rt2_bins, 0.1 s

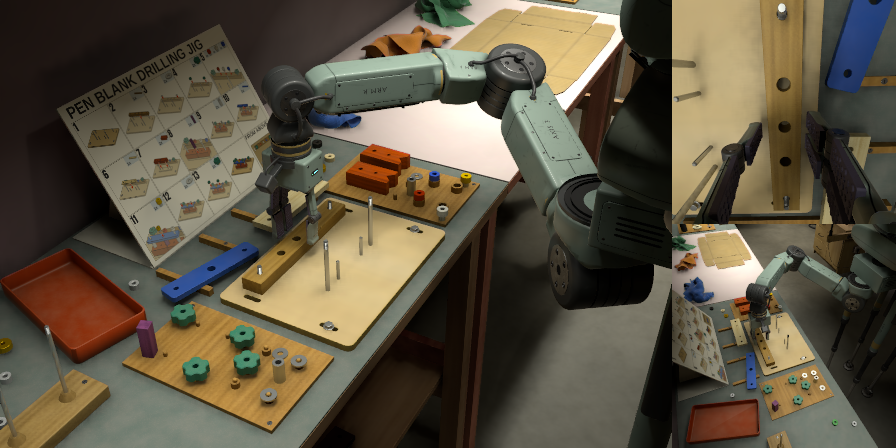R 716 3 903, 0 0 -100, 100 -2 0, 48. Base. Camera 58 920 1668, 44 -70 -56, -86 -52 -3

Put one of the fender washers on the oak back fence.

0 125 114 135 128 128 104 153 128 128 128
